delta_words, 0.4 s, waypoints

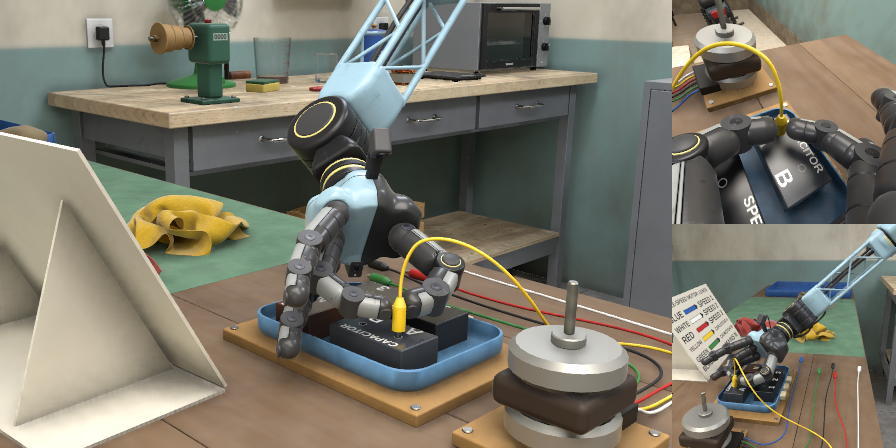R 55 264 720, 20 39 -90, -97 -4 -24, 7, tips 0 -18 158, 30 94 176, 0 12 162, -30 94 177. Base. Camera 333, 0 25 97, 100 -1 0

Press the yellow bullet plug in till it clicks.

R right 3 up 8 near 10 tipaway 2 tipleft 1 open 15t500494500i500521488m500509499r500526484 B500500500
